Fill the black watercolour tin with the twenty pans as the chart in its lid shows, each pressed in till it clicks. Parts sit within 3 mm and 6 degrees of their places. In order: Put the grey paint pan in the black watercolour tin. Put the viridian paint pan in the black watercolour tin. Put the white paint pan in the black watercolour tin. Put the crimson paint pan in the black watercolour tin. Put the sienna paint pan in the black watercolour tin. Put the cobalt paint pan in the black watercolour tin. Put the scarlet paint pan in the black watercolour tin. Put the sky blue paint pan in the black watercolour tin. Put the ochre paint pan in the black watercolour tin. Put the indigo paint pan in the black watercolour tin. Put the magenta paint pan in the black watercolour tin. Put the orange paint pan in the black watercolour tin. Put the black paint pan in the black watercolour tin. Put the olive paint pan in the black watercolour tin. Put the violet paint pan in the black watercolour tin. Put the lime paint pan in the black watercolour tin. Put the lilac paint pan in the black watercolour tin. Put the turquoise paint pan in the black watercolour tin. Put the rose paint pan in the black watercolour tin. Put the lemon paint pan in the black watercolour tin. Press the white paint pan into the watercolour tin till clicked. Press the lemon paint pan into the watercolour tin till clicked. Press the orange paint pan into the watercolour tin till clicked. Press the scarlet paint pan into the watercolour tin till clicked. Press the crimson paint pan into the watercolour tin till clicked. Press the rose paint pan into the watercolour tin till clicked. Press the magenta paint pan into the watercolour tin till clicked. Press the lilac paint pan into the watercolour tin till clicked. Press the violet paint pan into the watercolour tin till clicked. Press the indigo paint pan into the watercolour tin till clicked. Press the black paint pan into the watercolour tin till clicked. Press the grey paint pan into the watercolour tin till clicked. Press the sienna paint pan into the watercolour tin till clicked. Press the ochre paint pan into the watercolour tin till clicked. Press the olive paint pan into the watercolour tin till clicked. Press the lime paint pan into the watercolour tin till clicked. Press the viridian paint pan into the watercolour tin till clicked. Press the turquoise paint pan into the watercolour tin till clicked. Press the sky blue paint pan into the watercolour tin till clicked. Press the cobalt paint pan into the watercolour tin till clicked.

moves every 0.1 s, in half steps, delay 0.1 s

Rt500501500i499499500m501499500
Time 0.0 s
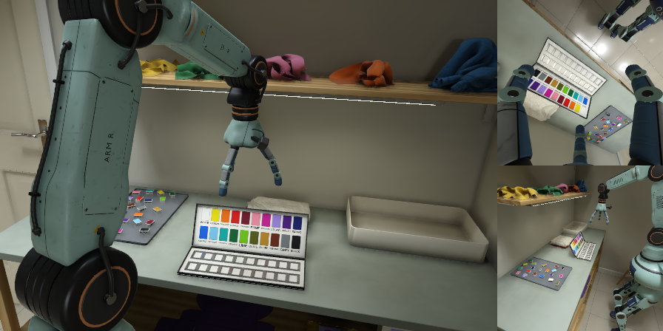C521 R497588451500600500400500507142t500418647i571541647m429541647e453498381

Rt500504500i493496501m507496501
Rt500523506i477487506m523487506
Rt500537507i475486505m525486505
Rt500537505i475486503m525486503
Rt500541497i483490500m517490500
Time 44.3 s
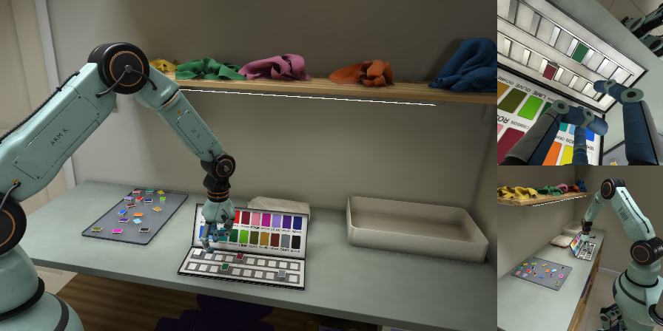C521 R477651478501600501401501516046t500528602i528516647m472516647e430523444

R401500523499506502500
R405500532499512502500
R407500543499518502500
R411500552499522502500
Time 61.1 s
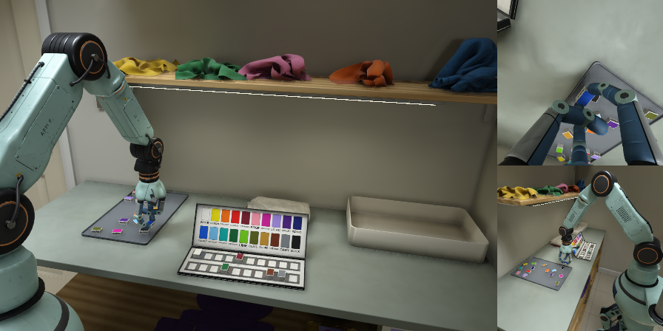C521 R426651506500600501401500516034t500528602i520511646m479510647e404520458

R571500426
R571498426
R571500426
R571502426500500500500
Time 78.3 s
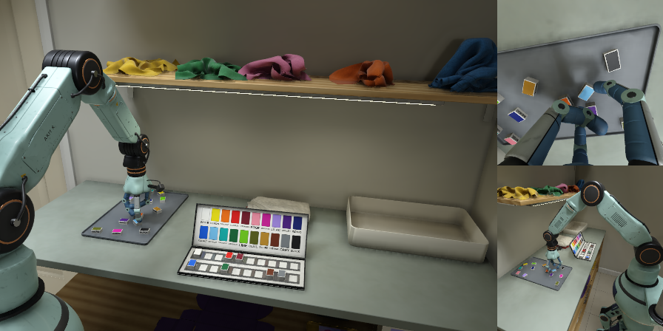C521 R409657529500600500422500437045t500528602i527516647m472516646e396531470

R500514500
hold
R500500500
hold
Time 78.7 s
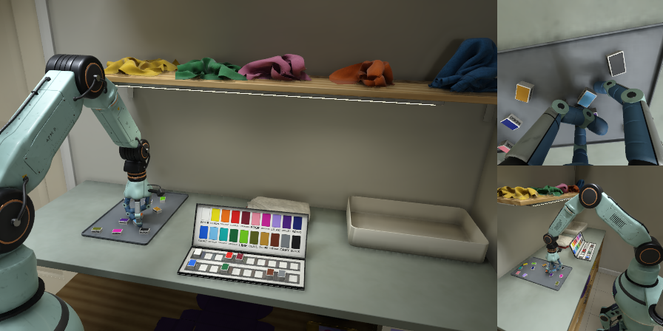C521 R409660529500600500422500437045t500528602i527516647m472516646e396533472

Ri493495500m508495500
hold
hold
hold
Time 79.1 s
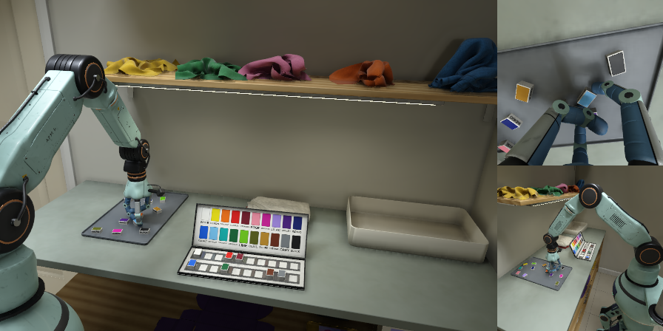C521 R408660529500600500422500437038t500528602i523513647m477513647e396533472

Ri496499500m504498500
Ri494499499m506498500
Ri492499498m507498499
Ri490499497m508498498
Ri489499497m509498497
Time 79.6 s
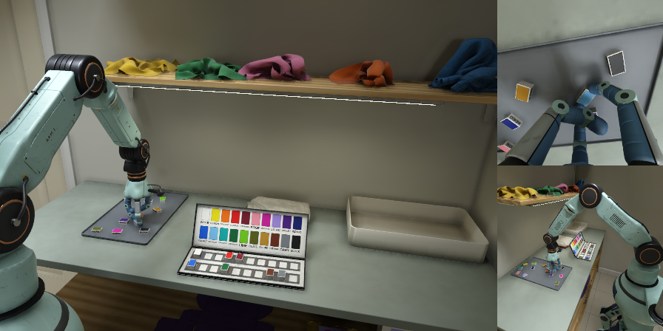C521 R408660529500600500422500437035t500528602i521511647m479511648e396533472

Ri488499496m509499496
hold
hold
hold
R502484497
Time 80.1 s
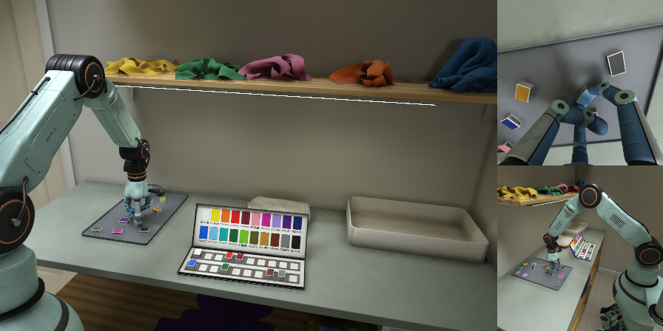C521 R409660529500600500422500437035t500528602i520512647m479511647e396533472

R510466492500502500500
R532462470500512500500
R552468447500520500500
R565478436500526500500
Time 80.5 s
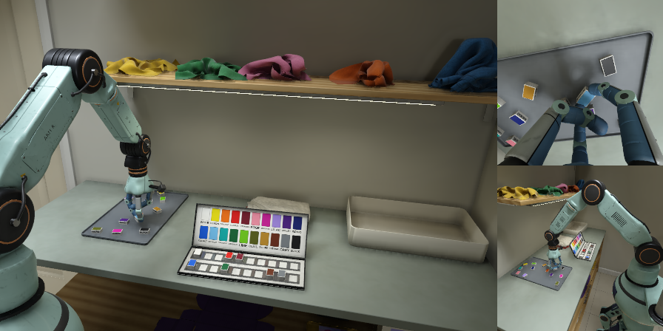C521 R412654526500600500420500440035t500528602i520512647m479512647e397528468

R570490432500528500500
R573496431500526500500
R574500430498526499500
R571500430498526499500
